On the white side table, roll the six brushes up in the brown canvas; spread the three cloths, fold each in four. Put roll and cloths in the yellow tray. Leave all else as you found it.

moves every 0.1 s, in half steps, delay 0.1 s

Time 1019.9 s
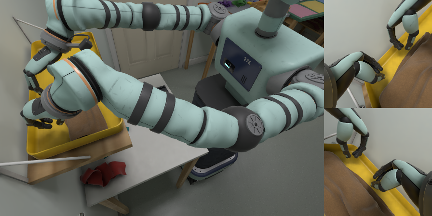C554 R430582320497597477422483440007t513530604i518550605m503549605e491568400 L440582297481597513597517518008t512471604i517450605m504450605e541569289

R502506501 L502506501
R504512502 L502512501
R504516502 L502516501
R503518504 L504518502
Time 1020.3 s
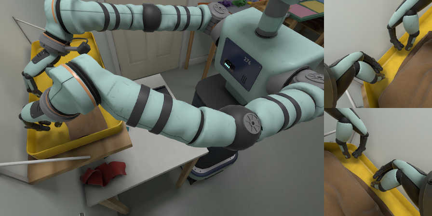C554 R429584319497597476422483440007t513530604i518550605m503549605e492568399 L439584296480597514597518519008t512471604i517450605m504450605e540570289

R503518504 L504516502
R504514502 L504514502
R504508502 L504508502
R505502503 L506502501
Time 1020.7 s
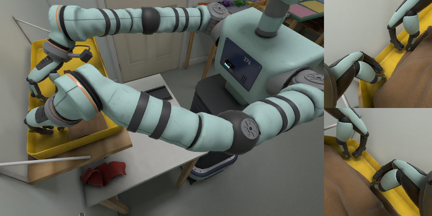C554 R428588319497597476422483441007t513530604i518550605m503549605e491571401 L439588297479597514597518519008t512471604i517450605m504450605e541573288

R507498504
R509498504 L508498502501500498500
R509498504501500498500 L509498504
R510498507 L511498505
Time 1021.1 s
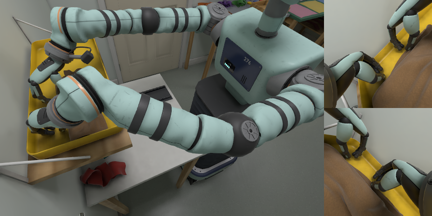C554 R429589319497597476422482440007t513530604i518550605m503549605e490572402 L439589297480597514597517519008t512471604i517450605m504450605e541573288

R513498506 L513498504501500498500
R513498506499500497500 L513498504
R513498506 L513496506501500498500
R514498507501502498500t500499500 L514496507501498498500
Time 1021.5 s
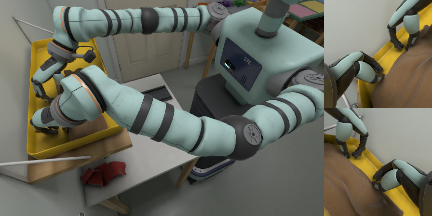C554 R431589320498597476421484441007t513530604i518550605m503549605e489572403 L441589297481597514597516519008t512471604i517450605m504450605e542574286

R516498508502502496500t500498501 L516496508501498498500
R516498508 L517496506502500496500
R516498508502500496500 L517498506502500496500
R516498508 L516498508502500496500
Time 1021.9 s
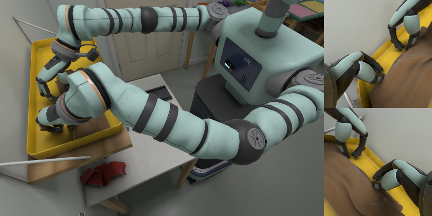C554 R433589321500597477420486441007t513530604i518550605m503549605e488573406 L444589298483597515597514520008t512470604i517450605m504450605e543574284

R516498508502500496500t500497501 L516498508
R516498508 L517498506502498496500
R518498509502500496500 L517498506
R518498509502502496500 L516496508502500496500
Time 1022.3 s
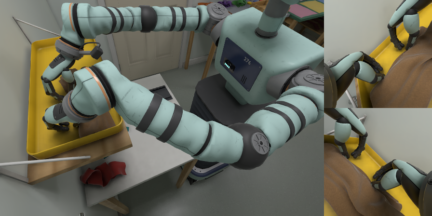C554 R436589323502598478420488441008t513529605i518550605m503549605e488573408 L447589300485598516597512521008t512470604i517450605m504450605e544574282

R516498508 L516496508502500496500
R516498508499500497500 L516496508
R516498508500500496500t500497500 L517498506501500498500
R515498505502500496500 L516498508502500496500
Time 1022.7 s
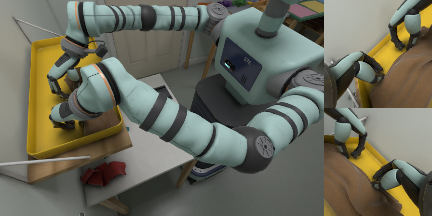C554 R439589324504598479419490442008t513529605i518550605m503549605e487573411 L450589301487598517597510522008t513470604i517450605m504450605e546575280

R515498505502500496500 L514496507502498496500
R514498507t499498500 L515496505
R513498506501502498500 L513496504501500498500
R513498506 L511498505502500496500
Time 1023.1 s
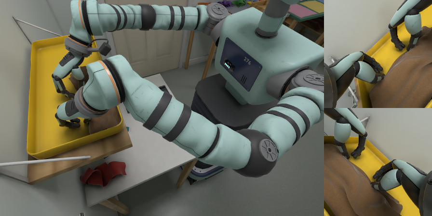C554 R442589325506598479419493442009t513528604i518550605m503549605e487573412 L453589302488598518597508523008t513470604i517450605m504450605e547575278

R511498505501500498500 L511498505
R509498504e501494503 L511496505
R509498504 L509498504
L505498503503500499500
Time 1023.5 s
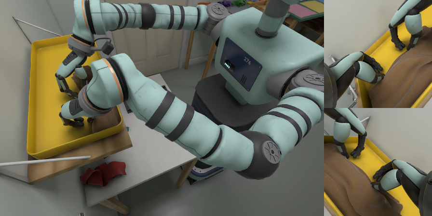C554 R444589326507598480419494442009t512528604i518550605m503549605e486573414 L454589303490598518597506523008t513470604i517450605m504450605e547574277

Rt500499501
Rm500501501 L502498501500500500500
Rt500500501 Lm499500500
R502496501t500496500i500503500m500504500 L502496501t500504500i500497500m499496500
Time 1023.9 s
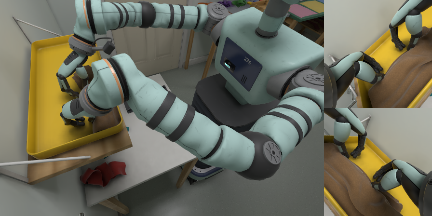C554 R444589327507598480419494442008t512529605i518550605m503550605e486572414 L455589304490598519597505523007t513470604i517450605m504451605e548574277

R503492499501502498500t500492500i500506500m500508500 L502492501t500507500i500494500m499492500
R501486498503502499500t500491500m500507500 L500486500498498499500m500493500
R500480500504502502500t500492500m500503500 L500480500496496498500m500497500
R500478500504504502500 L502476501495496497500
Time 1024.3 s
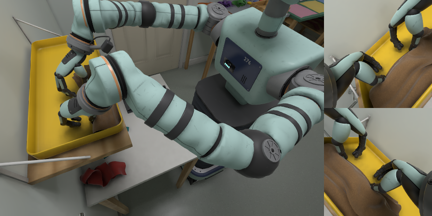C554 R444587326508598481418496443021t512522605i518555605m503556605e487571413 L454587303491598518597505524019t512476604i517445605m503444605e547574278

R500476500504504502500t500501500 L501476503495496497500
R500476500505504503500t500503500 L499476502495496497500
R500480500505504503500 L500480500495496497500
R502486501505504503500 L502484501494496499500
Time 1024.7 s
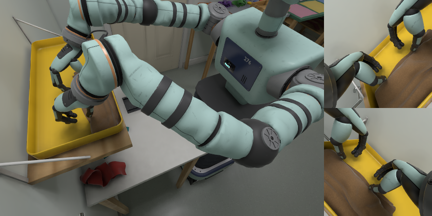C554 R443583326506599485416496445022t512521605i518556605m503556605e488567410 L454583303492599514596504527020t512477604i517444605m503444605e545569281

R504490506505506503500t500501500 L504490500495496497500
R504492515505506503500 L510492498495494497500
R503492526506506501500 L516492499495492497500
R505492534508508502500 L521494497493492496500
